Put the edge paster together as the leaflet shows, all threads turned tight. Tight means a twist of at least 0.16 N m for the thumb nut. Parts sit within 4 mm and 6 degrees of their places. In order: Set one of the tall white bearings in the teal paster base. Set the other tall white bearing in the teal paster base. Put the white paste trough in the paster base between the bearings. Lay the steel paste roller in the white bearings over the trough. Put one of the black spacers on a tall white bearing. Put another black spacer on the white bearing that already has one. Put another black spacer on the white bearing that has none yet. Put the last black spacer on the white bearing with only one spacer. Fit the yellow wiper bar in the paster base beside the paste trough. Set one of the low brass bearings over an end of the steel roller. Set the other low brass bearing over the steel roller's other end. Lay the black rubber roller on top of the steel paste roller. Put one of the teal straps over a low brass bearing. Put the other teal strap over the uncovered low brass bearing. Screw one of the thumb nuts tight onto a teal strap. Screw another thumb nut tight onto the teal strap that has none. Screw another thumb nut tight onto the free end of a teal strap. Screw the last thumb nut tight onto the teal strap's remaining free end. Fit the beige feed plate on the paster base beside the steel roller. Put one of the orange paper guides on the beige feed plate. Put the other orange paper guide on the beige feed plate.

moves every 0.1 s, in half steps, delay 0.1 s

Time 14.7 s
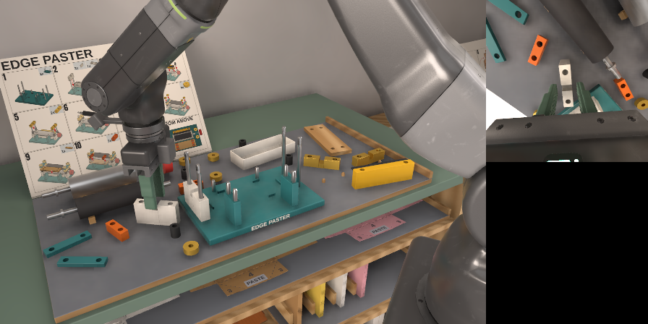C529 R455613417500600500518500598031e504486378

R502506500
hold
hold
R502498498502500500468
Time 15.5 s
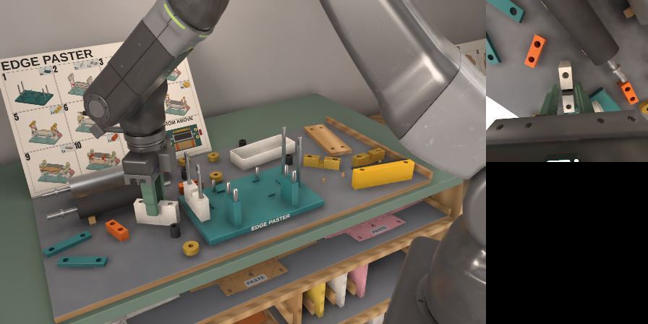C529 R455615417500600500518500598017e502487378

hold
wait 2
R502482500
R502462500
R502432500
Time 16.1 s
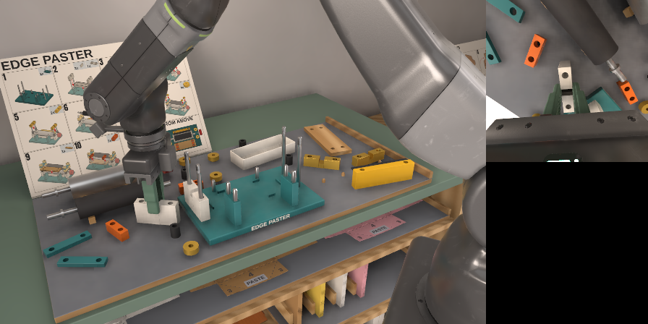C529 R455614417500600500518500598017e503486378

R502408500
R511390502500504500500
R522388507500508500500
R540398516500516500500
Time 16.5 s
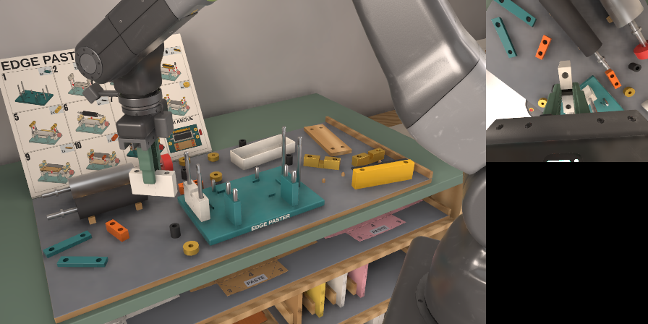C529 R456599417500600500518500598017e512478374

R559416524500524500500
R579446534500532498500
R597474540500538498500
R604492545500542500500
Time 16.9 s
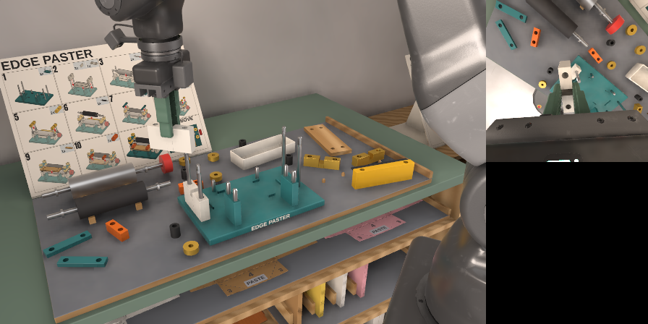C529 R465579421499600500532500595017e527469372

R608498544500542500500
R610502543500542500500
R610502543500544500500
R608502544502544498500
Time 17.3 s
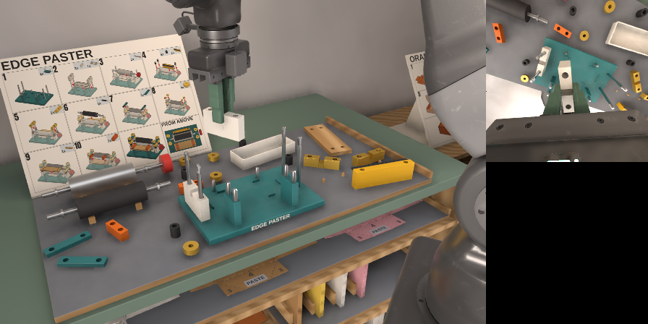C529 R491578432499600500562501578017e538465374

R606504544502542498500
R593506539502536500500
R576510530500530500500
R549512520500520498500
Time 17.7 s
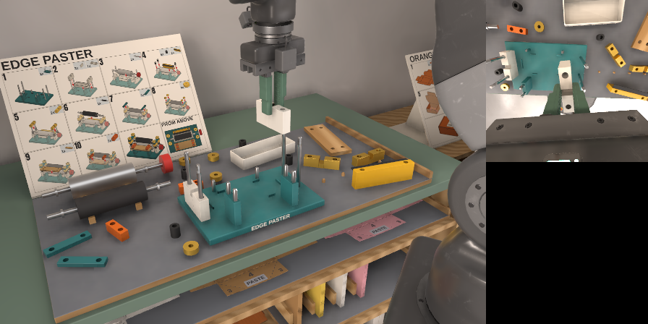C529 R513579442499600500583500556017e546463377

R527512510500512498500
R511508502
hold
hold
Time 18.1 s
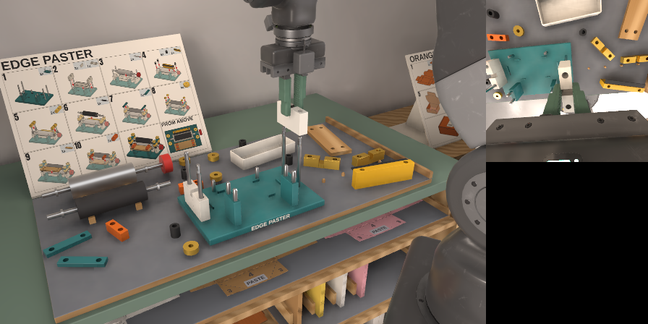C529 R520582445500600500589500546017e548464379

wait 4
R499498496
hold
hold
hold
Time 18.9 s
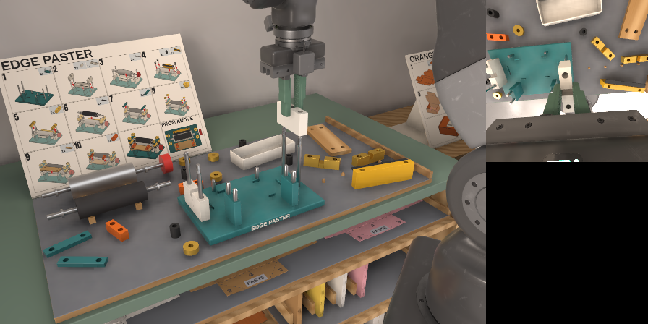C529 R520582445500600500589500546017e548464379

R502504500
R502510500
R502514498
R502514498
R500514498
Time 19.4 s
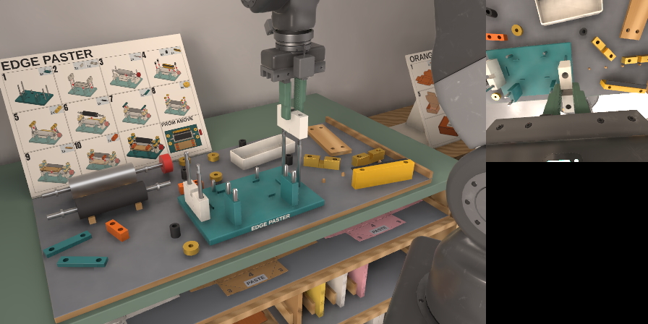C529 R520584445500600500589500546017e547464380

R500516498
R502514498
R502508498
R502504498
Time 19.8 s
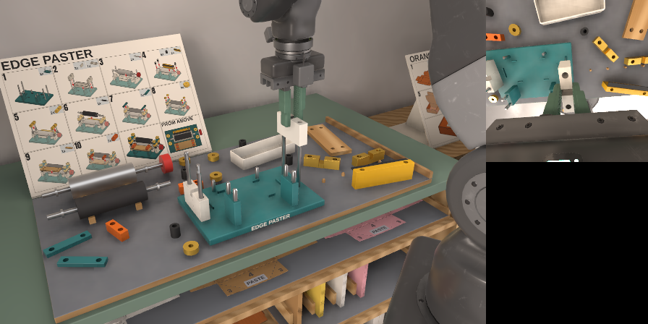C529 R520587445500600500589500547017e546465382

R502502498
R500502498
R500504498
hold
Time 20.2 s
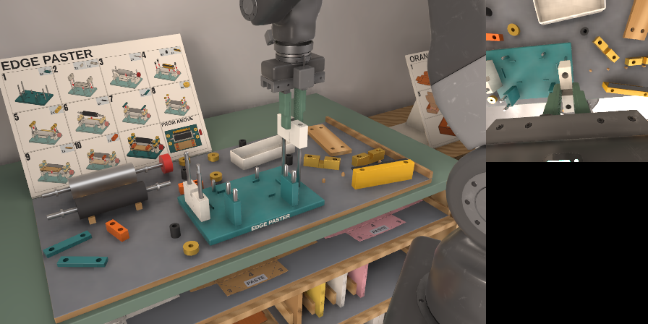C529 R520588445500600500589500547017e545466383

hold
hold
R502512498
R502528498
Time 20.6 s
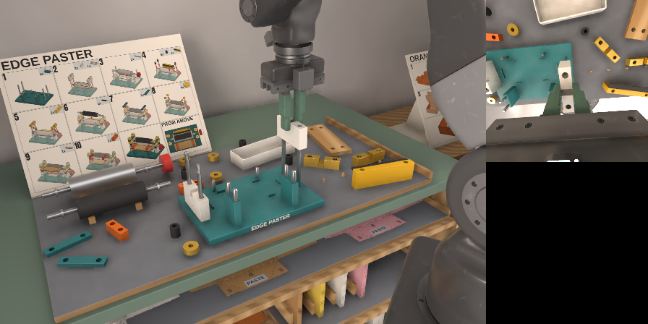C529 R520589445500600500589500547017e545466383

R502552500
R500570500
R500576498
R502568498
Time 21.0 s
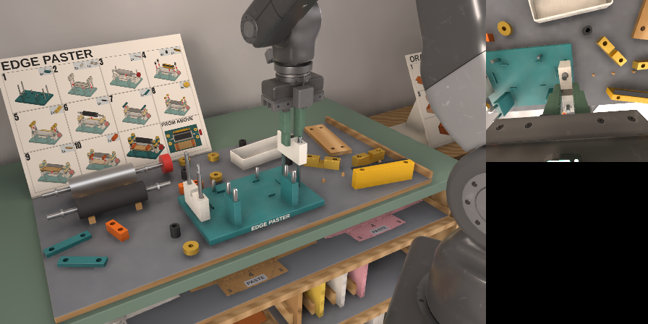C529 R520600445500600500589500547017e540470389

R502548498
R502528498
R501510496
R502502498
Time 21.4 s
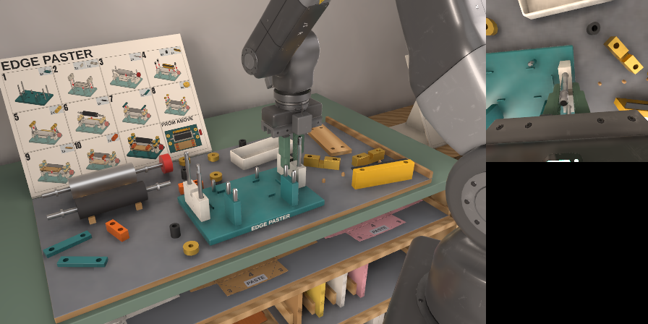C529 R520611445500600500589500547017e535475396

hold
hold
R500500498502500500510
R500500498502500500507
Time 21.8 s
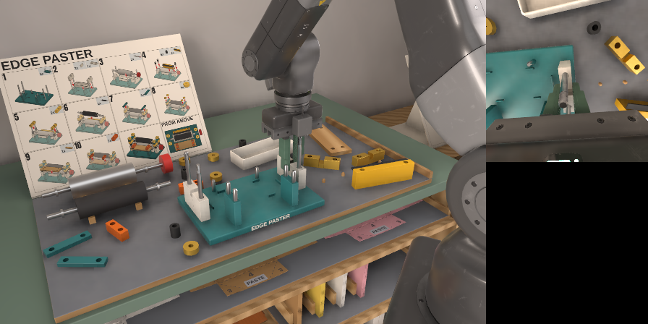C529 R520611445500600500589500547017e535475396

hold
hold
R502498498
hold
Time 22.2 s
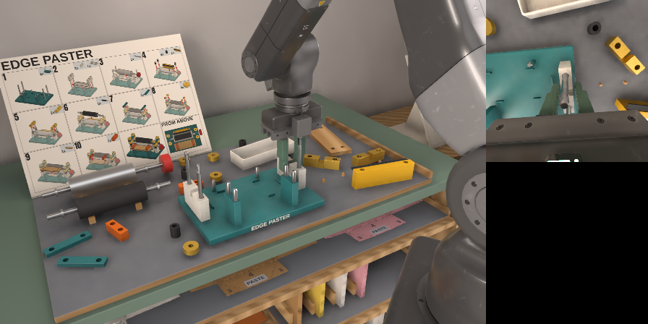C529 R520612445500600500589499546024e535475396

hold
hold
R502480498
R502458498
R500426500500502502500
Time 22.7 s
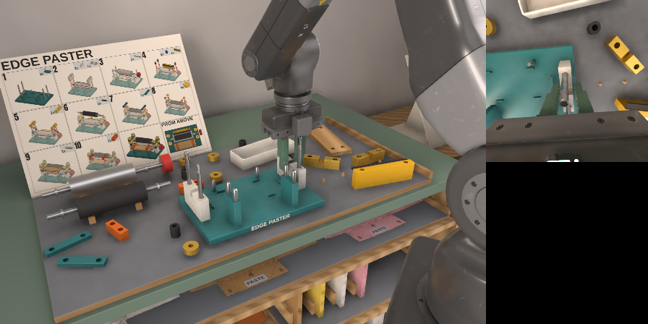C529 R520610445500600500589499547024e536474395

R498402502500506500500
R495402513500520500500
R490422527500536500521
R485460544498552500500
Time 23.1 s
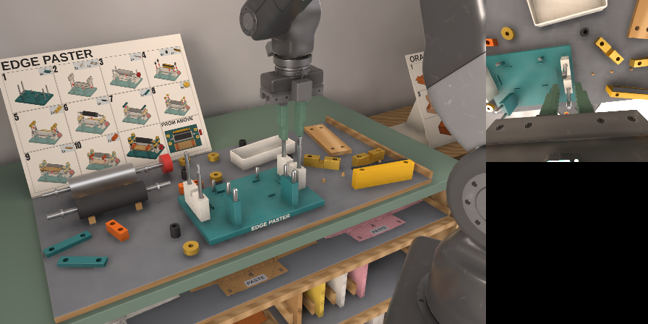C529 R519592446500600501591500540024e543467386

R481494553500564500540
R478520556500570500527
R478532556500570500512
R479540556500570500500
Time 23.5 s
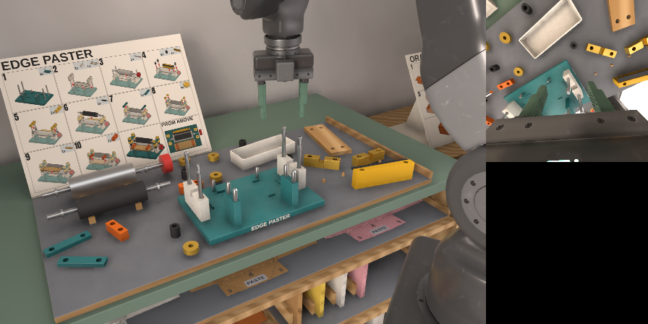C529 R516588455500600500600500504066e541470391

R479544556500570500500
R479550556502570502500
R481554553502568502500
R484552547502562500500
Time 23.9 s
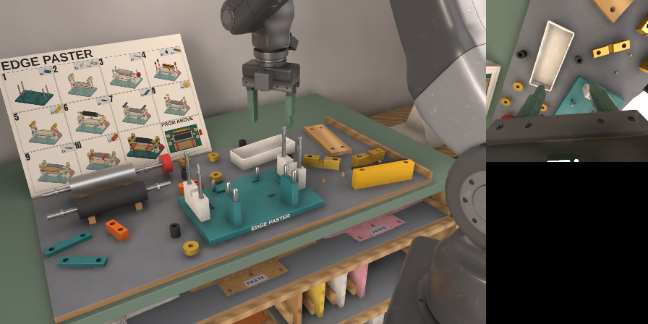C529 R511597468500600499588499453072e535480403

R484544540500552500500
R490532527500536502500
R495522515502522502500
R497510507502510500500
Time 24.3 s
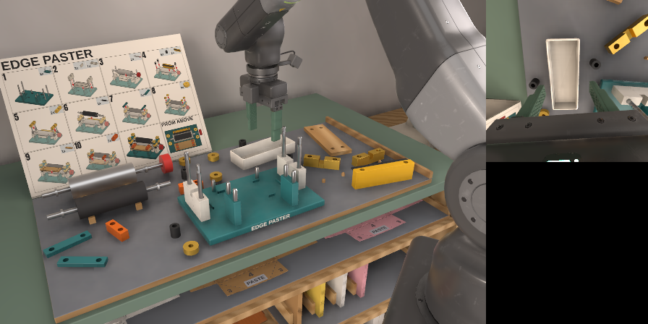C529 R507609479500600499559499419072e530489413

hold
hold
hold
hold
R501508496
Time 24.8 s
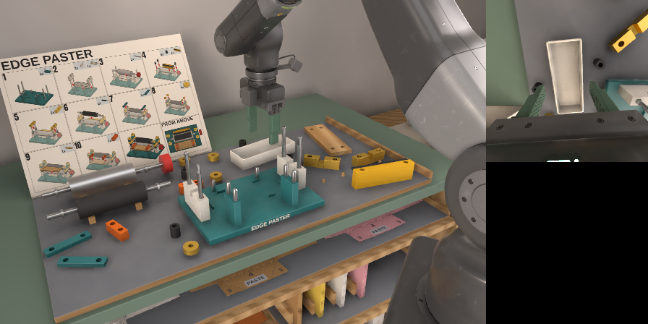C529 R507610480500600500555500417072e529490414

R501522496
R501536496
R502540498
R502532498
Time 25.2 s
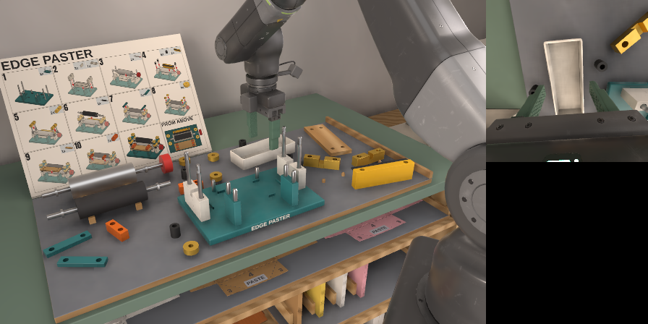C529 R507615479500600500555500417072e528492415

R500518498
R499506496
R501502496
hold
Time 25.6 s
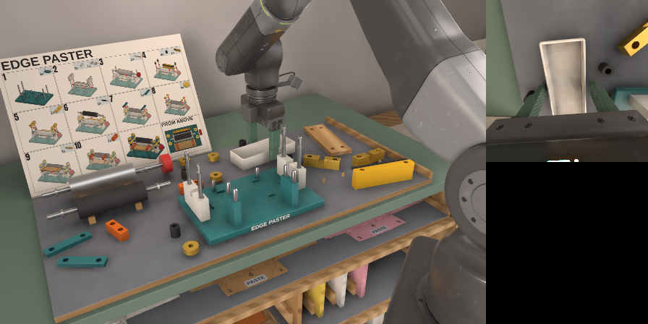C529 R507620479500600500555500417072e527495417

R502498498500502502480
hold
R500498498500500500500
R500498498
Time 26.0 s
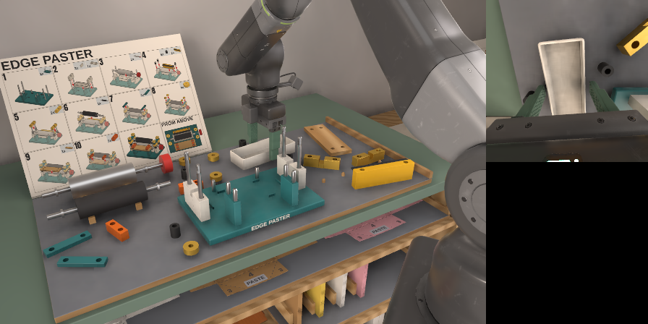C529 R507620479500600500555500416072e527495417

hold
hold
hold
hold
R502484498
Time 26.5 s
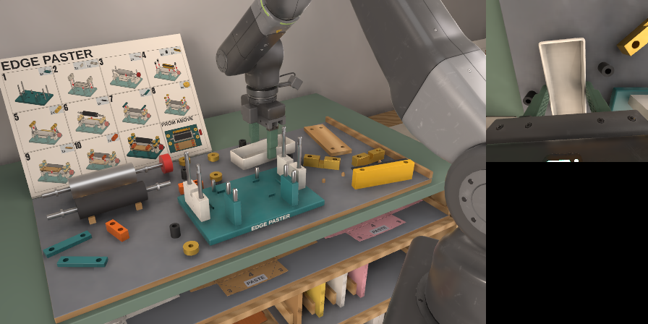C529 R507620479500600500555500416057e527495417

R501466496
R498444482
R493426467500502500500
R489412451
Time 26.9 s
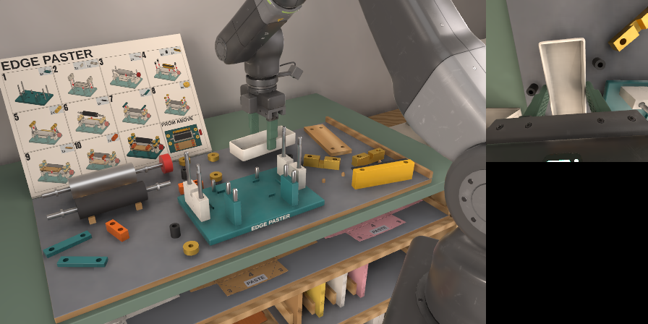C529 R506612477500600500555500416057e528491414

R487404441500504500500
R488404435500504500500
R486408429500504500500
R482418420500504500500
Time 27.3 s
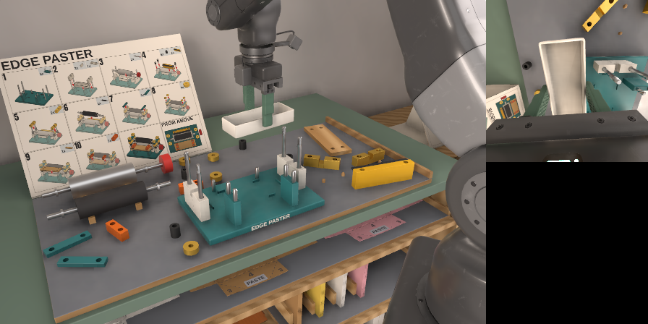C529 R504592465500600501552501415057e533478399

R480432410500506500500
R479462406498506500500
R479494406498506500500
R482532418
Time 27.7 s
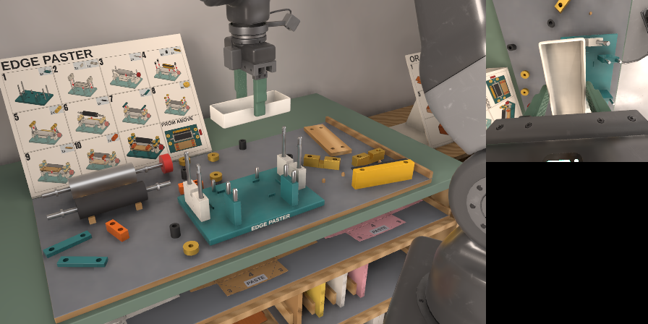C529 R500580448500600501549501413057e538468383

R487562433500504500500
R492590455
R494602473
R497594486
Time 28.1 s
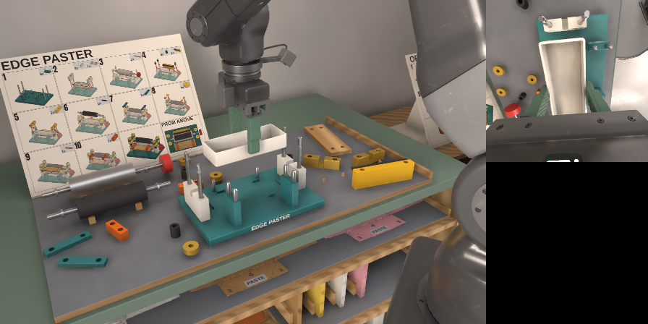C529 R497596433500600500547500412057e534468380

R501576494
R502552498
R502532500
R502514500
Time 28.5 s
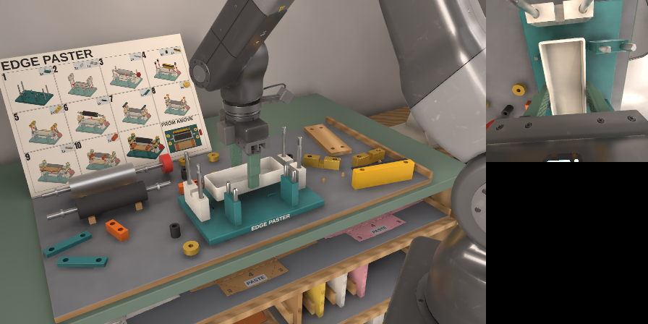C529 R496611432500600500547500412057e525475387

hold
hold
R502506498
R502516498
R502518498
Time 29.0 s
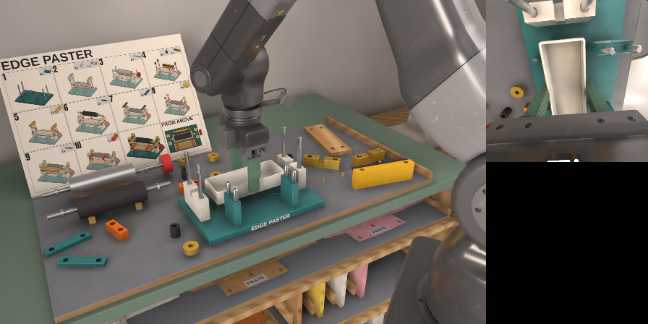C529 R496612432500600500547500412057e523477388

R502514500
R502508500
hold
hold
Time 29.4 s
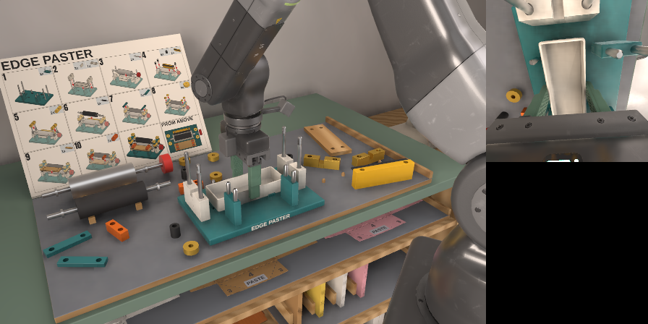C529 R497616433500600500547500412057e521479390

R502498498500500500510
R502498498500500500508
hold
hold
hold
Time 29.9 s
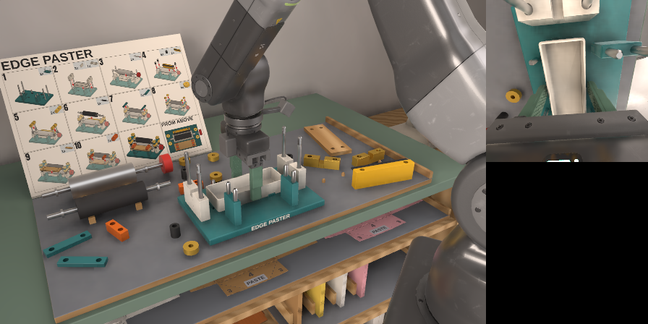C529 R497616432500600500547500412067e521479390

hold
hold
hold
R500482498
R496460499
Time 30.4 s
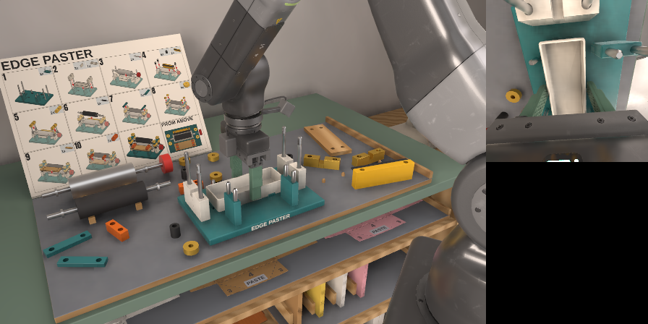C529 R497616432500600500547500412065e521479390

R482430502
R464410506500500500493
R441406509
R419416514
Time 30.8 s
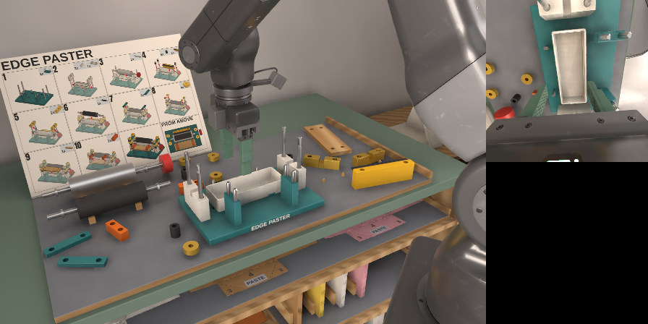C529 R491600433500600500547500412065e527473384

R403432515
R393448517
R387470519
R383488519
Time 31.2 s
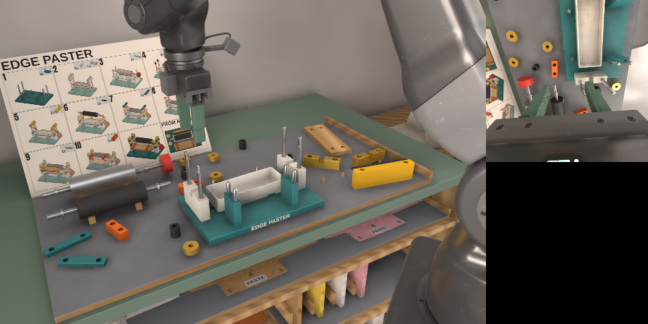C529 R469587437500600500547500412058e523474381

R383510519
R385530517
R391546518
R397556516
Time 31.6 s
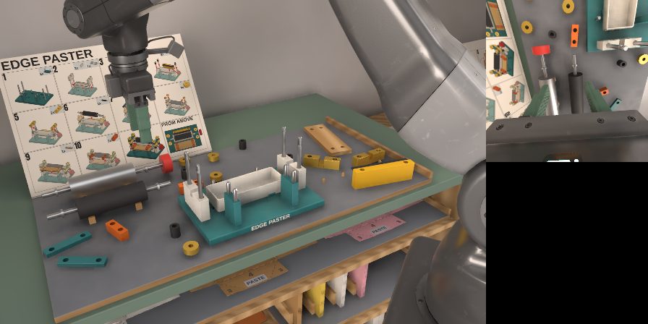C529 R444590441501600500547500412058e507486386

R411556515
R427548512
R451534509
R472522504
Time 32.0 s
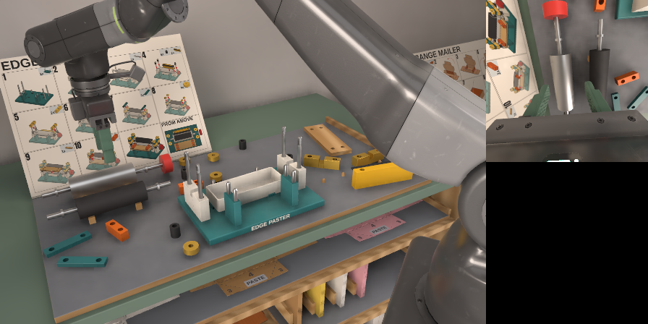C529 R426602444501600500547500412058e493504390

R490510502
R498500500
R502498500
hold
hold
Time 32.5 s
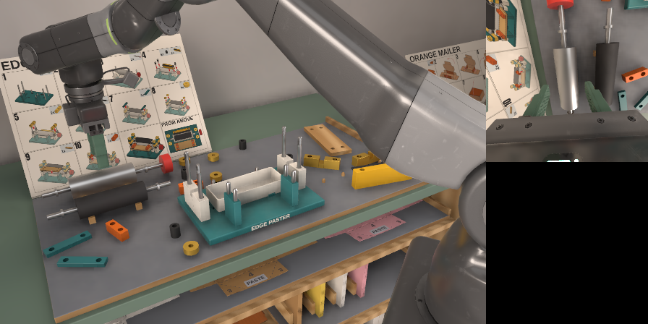C529 R423604445500600500547500412058e490508391

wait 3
R504498499
hold
R502498500
hold
R502508500
R502522498
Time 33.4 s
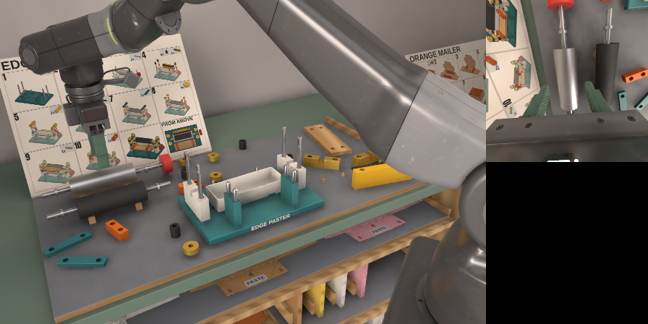C529 R423604445500600500547500412058e490508391

R502540498
R502554498
R502550500
R502534500
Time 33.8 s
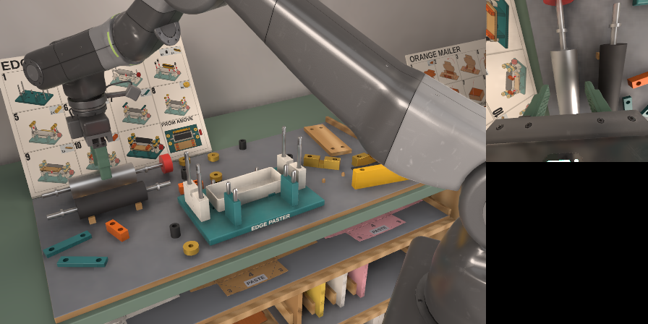C529 R423612445500600500547500412058e488512392

R502516500
hold
hold
R502498498500500500460
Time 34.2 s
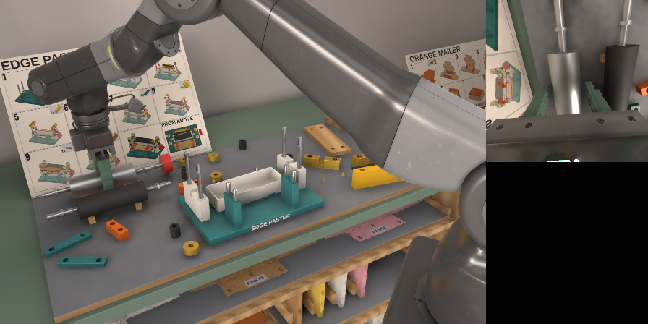C529 R423617445500600500547500412058e487514392

R502498498500500500460
R502498500500500500460
R502498500500500500460
R502498500500500500490
R502498498500500500490
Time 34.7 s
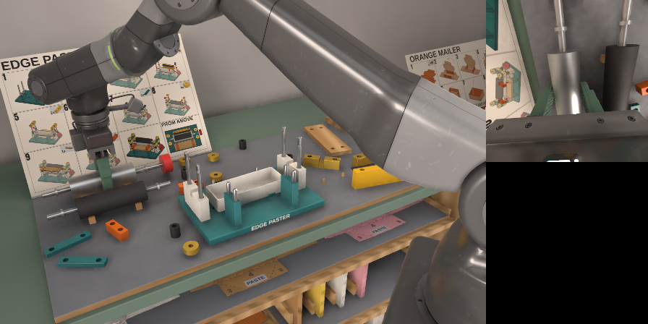C529 R423617445500600500547500412043e487514392

R502498498500500500490
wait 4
R502482500
R506460499
R522432497
R543412492
R567412489
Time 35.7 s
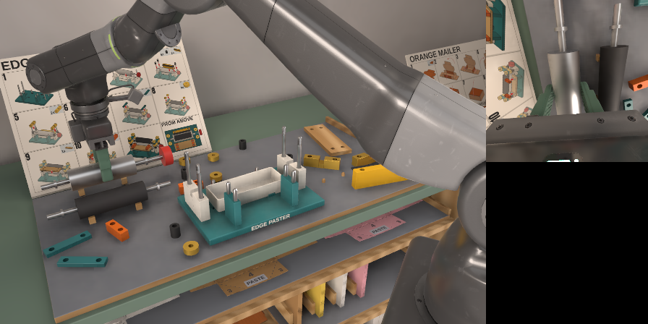C529 R425610444500600500547500412043e489509391

R583426486
R593440484
R599446482
R603450484
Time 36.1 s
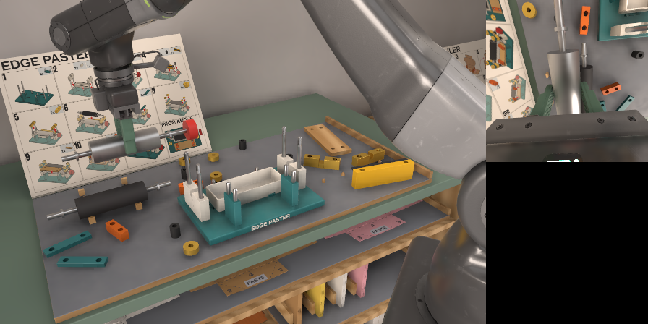C529 R442594442500600500547500412043e503491387

R603454484
R603458484
R605462483
R606468481
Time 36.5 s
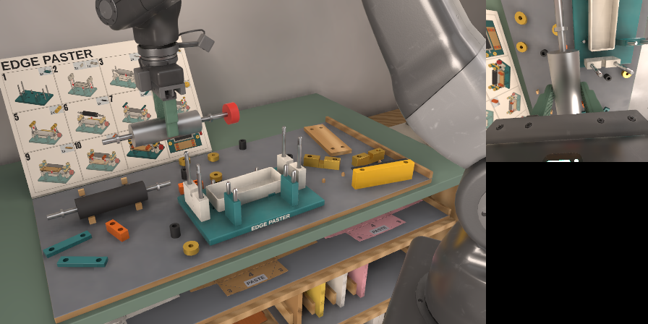C529 R463585439500600500547500412043e519477382

R606476481
R603494484
R595518485
R573554486
